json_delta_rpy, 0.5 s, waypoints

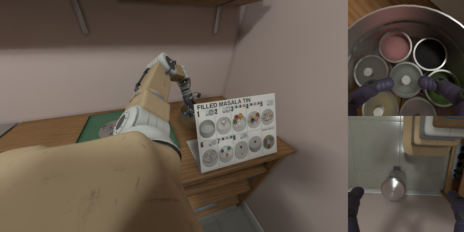R 274 -211 125, 0 0 -100, 0 100 0, 126, tips 0 -74 146, 0 74 147. L 346 673 56, 30 -28 -91, -68 -73 0, 33, tips 0 25 132, 0 -24 132. Base. Head 75 35. Camera 46 88 501, 22 78 -58, 96 -27 0

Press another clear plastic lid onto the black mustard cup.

{"right": {"position": {"x": 0.1, "y": -0.9, "z": -0.1}, "rotation": {"roll": 0.1, "pitch": -0.1, "yaw": 0.0}}, "left": {"position": {"x": -59.7, "y": -2.0, "z": 71.3}, "rotation": {"roll": 0.6, "pitch": 0.8, "yaw": -9.1}, "grip": 0.15, "thumb": {"thumb_x": 0.0, "thumb_y": -7.8, "thumb_z": -3.6}, "index": {"index_x": 0.0, "index_y": 8.5, "index_z": -4.3}}, "base": {"forward": 0.0, "left": 0.4, "turn_left": 0.0}, "head": {"pan": -0.2, "tilt": 0.1}}
